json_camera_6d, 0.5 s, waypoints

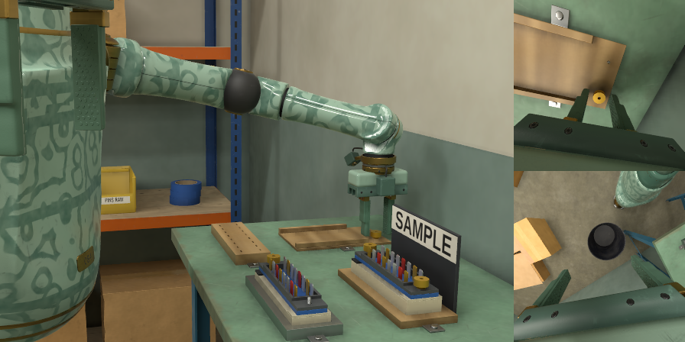R -130 -31 420, -1 98 18, 14 -18 97, 110. L 243 118 1335, 0 98 18, 96 -5 28, 38. Base. Camera 384, 1 -98 -18
{"right": {"position": [-0.130, -0.031, 0.420], "rotation": [-0.990, -0.032, 0.136, 0.140, -0.180, 0.974], "gripper": 0.110}, "left": {"position": [0.243, 0.118, 1.335], "rotation": [-0.280, -0.168, 0.945, 0.960, -0.050, 0.276], "gripper": 0.038}, "base": [0.000, 0.000, 0.000]}

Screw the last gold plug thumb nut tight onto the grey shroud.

{"right": {"position": [-0.130, -0.031, 0.420], "rotation": [-0.990, -0.031, 0.136, 0.140, -0.180, 0.974], "gripper": 0.110}, "left": {"position": [0.243, 0.117, 1.335], "rotation": [-0.280, -0.168, 0.945, 0.960, -0.051, 0.275], "gripper": 0.000}, "base": [0.000, 0.000, 0.000]}
